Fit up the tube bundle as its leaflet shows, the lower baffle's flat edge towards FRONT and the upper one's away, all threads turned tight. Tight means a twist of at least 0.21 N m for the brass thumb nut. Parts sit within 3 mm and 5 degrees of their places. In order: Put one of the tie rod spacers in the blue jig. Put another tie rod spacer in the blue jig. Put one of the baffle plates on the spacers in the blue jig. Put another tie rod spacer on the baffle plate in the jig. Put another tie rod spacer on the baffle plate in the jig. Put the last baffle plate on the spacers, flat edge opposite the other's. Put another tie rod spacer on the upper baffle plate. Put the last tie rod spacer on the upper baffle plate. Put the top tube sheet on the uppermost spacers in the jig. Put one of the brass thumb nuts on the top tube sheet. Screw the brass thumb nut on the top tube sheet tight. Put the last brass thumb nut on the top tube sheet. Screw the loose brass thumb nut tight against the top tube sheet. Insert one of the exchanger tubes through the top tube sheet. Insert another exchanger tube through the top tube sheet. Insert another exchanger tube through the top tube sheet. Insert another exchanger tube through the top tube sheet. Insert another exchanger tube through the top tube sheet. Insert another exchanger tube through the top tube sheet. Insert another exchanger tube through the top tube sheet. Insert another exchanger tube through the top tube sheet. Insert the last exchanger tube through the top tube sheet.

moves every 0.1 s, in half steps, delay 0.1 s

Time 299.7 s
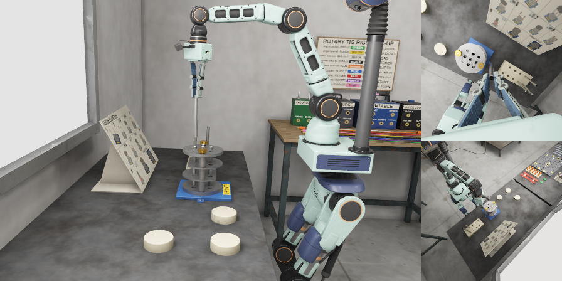C513 R486536595499600500430499572013e574468610

R504488425500500500500
R502516447
R501528472
R501526490
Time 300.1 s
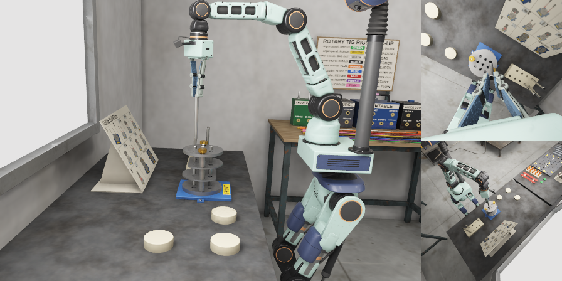C513 R487537583500600501430499572013e573469606

R500518500
R498512502
hold
R500504500
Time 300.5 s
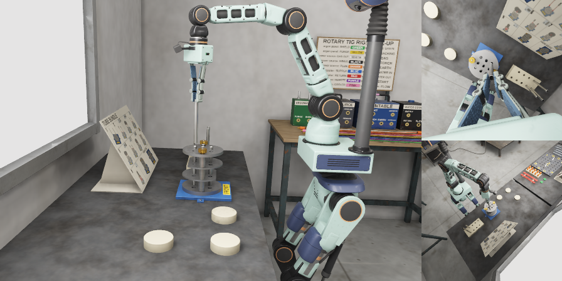C513 R487540583500600500430499572013e573469606

hold
hold
hold
R500502502
R500504502
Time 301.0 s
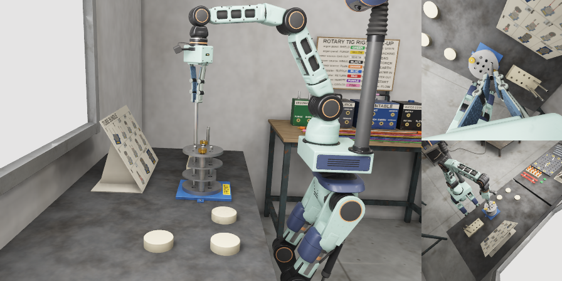C513 R487540583499600500430499572013e573469606

R500506502
R498508502
R498510502
R500510502
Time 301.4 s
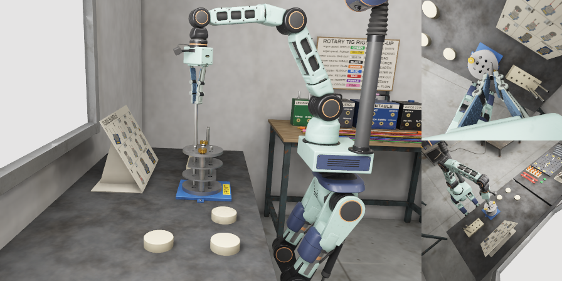C513 R486542583499600500430499572013e572469606

R502508500
R500508500
R500506500
hold
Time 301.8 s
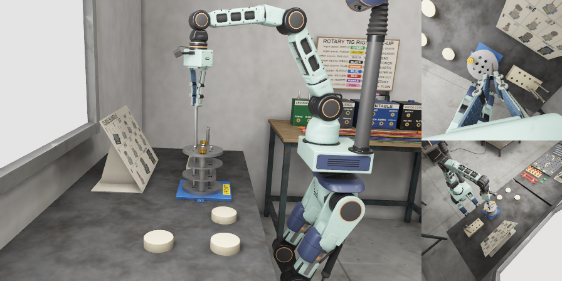C513 R486544583500600500430500572013e573469606

hold
hold
R502520500
R502544498502498502500
R502566500
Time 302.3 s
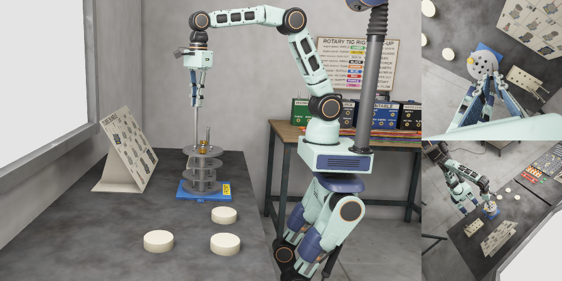C513 R487547583499600500430499572013e573469606

R502576500500500502500
R500586502
R500590502
R500586500
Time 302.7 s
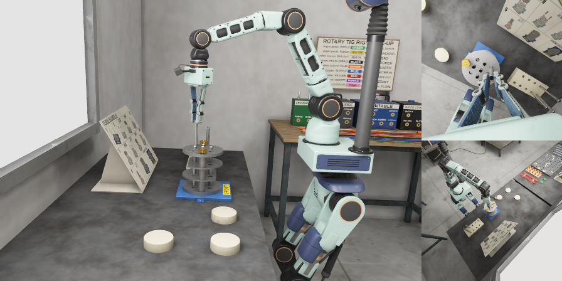C513 R487564583498600500430499571013e570470606

R500576500
R500556502
R500536502
R500522502
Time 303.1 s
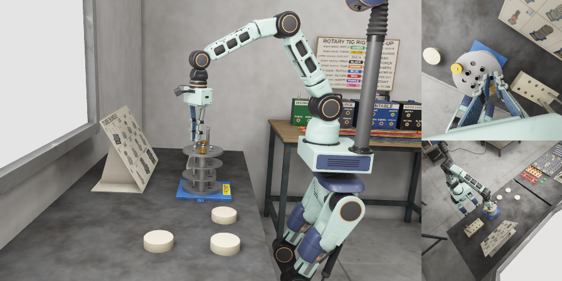C513 R487579583498600500430499571013e566473605

R500514502
hold
hold
hold
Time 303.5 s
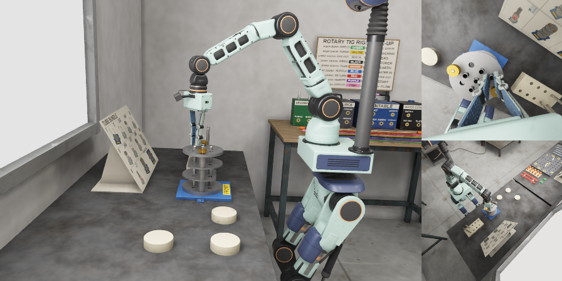C513 R487581583498600500430498571013e566473605

R500498502500500500510
R500498502500500500509
hold
hold
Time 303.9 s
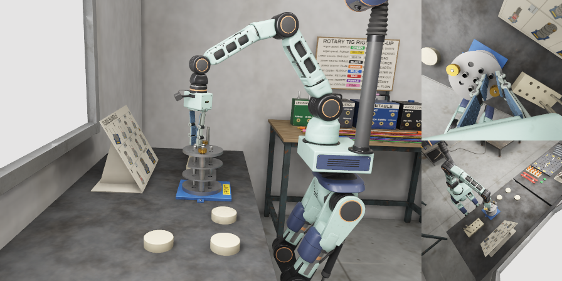C513 R487581584498600500430498571022e566473605

R500486500
R500466502
R503456524
R509464559
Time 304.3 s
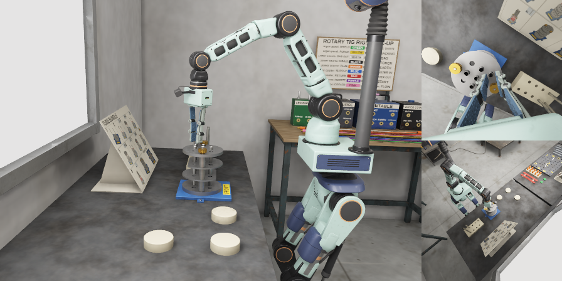C513 R487575585498600500430498571022e568471606

R512480589
R515494603500500498500
R514502605
R514504605
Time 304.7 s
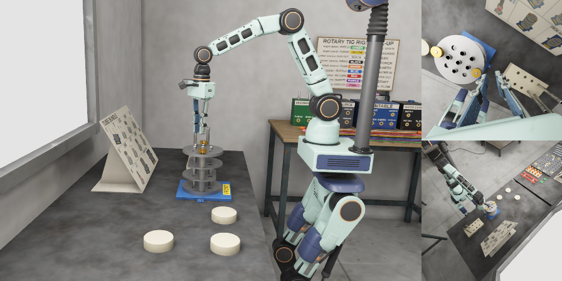C513 R490573606498600500430499571022e573468614

R516502605
R516502607
R514504605
R513504603
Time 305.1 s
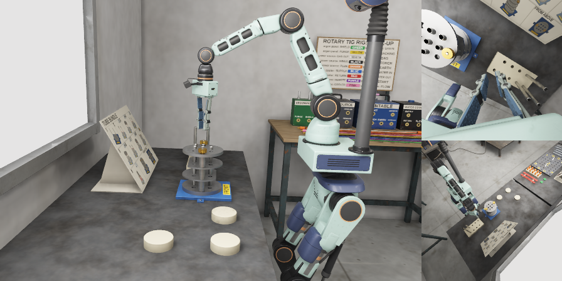C513 R493574629499600500430499571022e575467620

R514502605500502498500
R514502607
R513504601
R512502593
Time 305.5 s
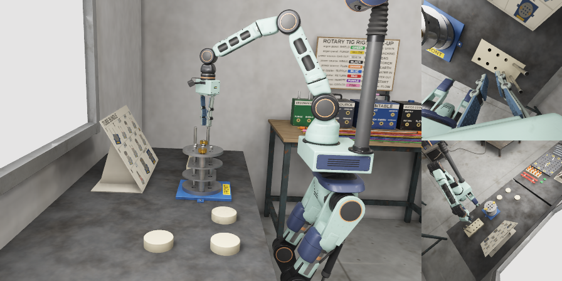C513 R497574652500600499430500572022e575469628

R511504577
R506506554
R503510528
R501510510
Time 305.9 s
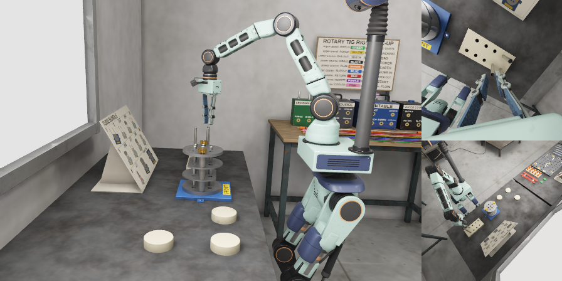C513 R498576665500600499430500572022e573470632

R500508502
hold
hold
hold
R500514500
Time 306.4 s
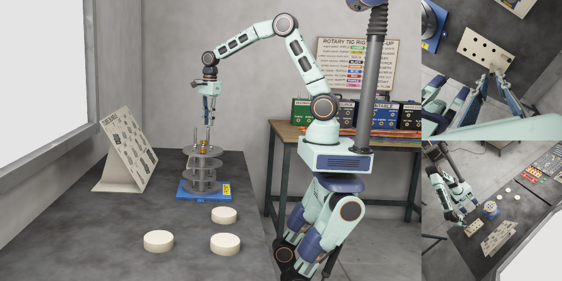C513 R498577665500600500430500572022e573471632

R502528500
R500530500
R500522500
R500514500
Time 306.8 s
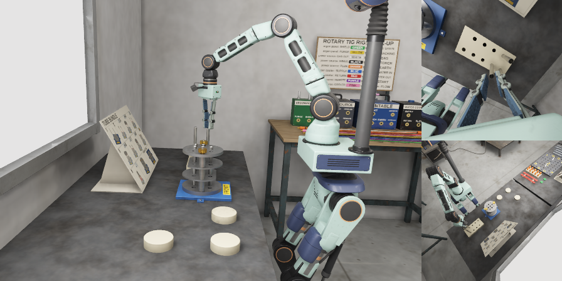C513 R498582665500600500430500572022e571472633

R500508500
R500504500
hold
hold
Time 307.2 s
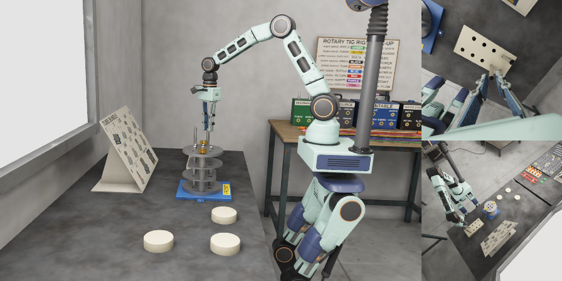C513 R498583665500600500430500572022e571472633

hold
R500500500500500500478
hold
hold
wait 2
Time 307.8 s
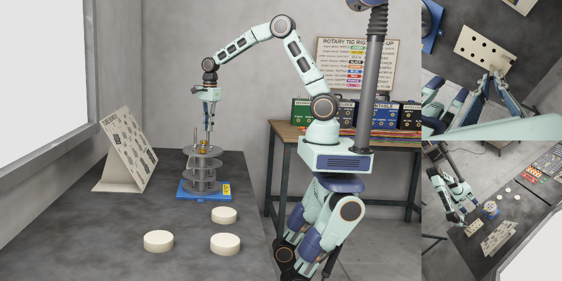C513 R498583665500600500430500572013e571472633

hold
R500488500
R500464500
R500436500
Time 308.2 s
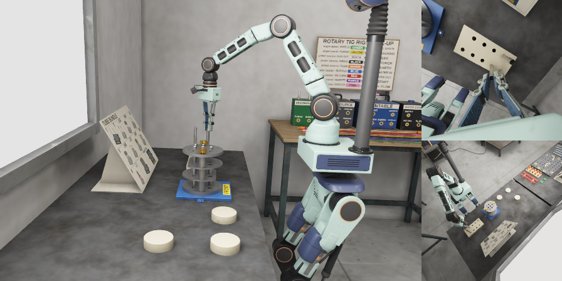C513 R498582665500600500430500572013e572471633

R500414500
R497404490
R491406473
R480422448
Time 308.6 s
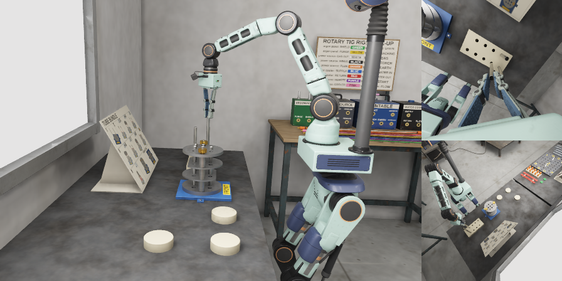C513 R498563663499600500430500572013e578468630

R472446425
R466464409
R467474403
R471476403
